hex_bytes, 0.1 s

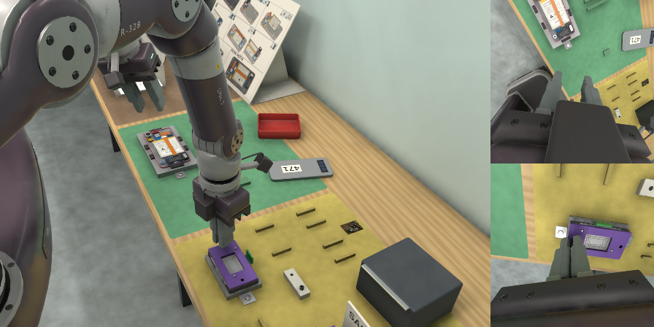R -39 619 603, 1 100 2, 70 1 -71, 6. L -184 452 797, 23 95 23, 97 -19 -19, 33. Base. Camera 674, 0 60 80, 100 0 0

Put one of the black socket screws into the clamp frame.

80C7F880B800800800FFC800800800800800800A64800800800
